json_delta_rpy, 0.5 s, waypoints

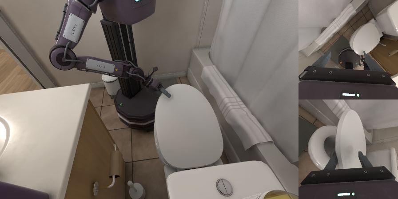R 373 -144 612, 74 24 -63, 67 -22 71, 64. L 572 74 1105, 0 0 -100, 0 -100 0, 110. Camera 670 -613 1203, -45 49 -74, 78 62 -7

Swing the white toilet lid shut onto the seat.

{"right": {"position": {"x": -14.9, "y": 21.9, "z": -90.9}, "rotation": {"roll": -6.7, "pitch": 1.5, "yaw": 3.4}, "grip": 0.61}, "left": {"position": {"x": 0.3, "y": 0.1, "z": -0.1}, "rotation": {"roll": -0.1, "pitch": 0.0, "yaw": 0.0}}}
